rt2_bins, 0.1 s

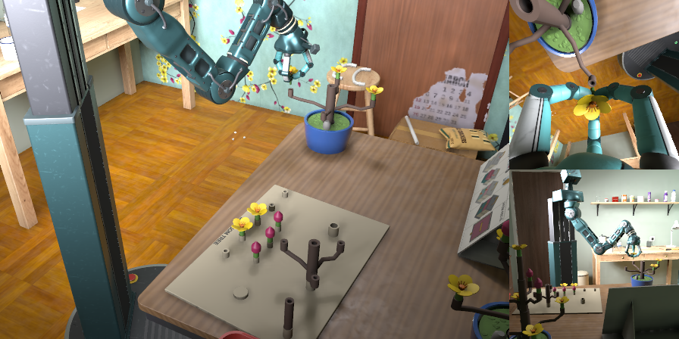R 468 258 201, 0 0 -100, -99 -13 0, 7, tips 0 -14 135, 9 5 137, -9 5 136. Base. Camera 248 -1156 824, 7 83 -55, 100 -8 0

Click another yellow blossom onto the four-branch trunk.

0 128 128 128 128 128 128 255 128 128 128 128 128 128 128 128 127 128 128 128
